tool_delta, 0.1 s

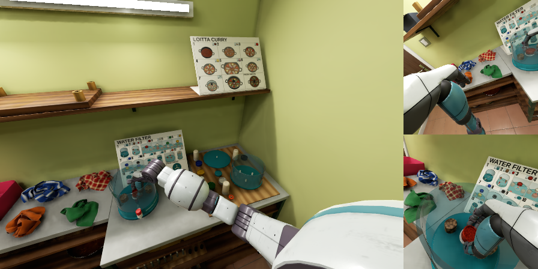R -350 680 526, -27 95 -17, -54 0 84, 42, tips 22 28 153, 35 91 155, 9 91 154. L -589 475 132, 0 100 0, 55 0 -84, 119, tips 21 13 152, 30 -130 154, 6 -130 154. Base. Head -33 31. Camera 762, 0 52 86, 100 0 0

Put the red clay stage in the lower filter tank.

R499498504501499500485t499508498i498492499m500495499 L500500500 B500500500
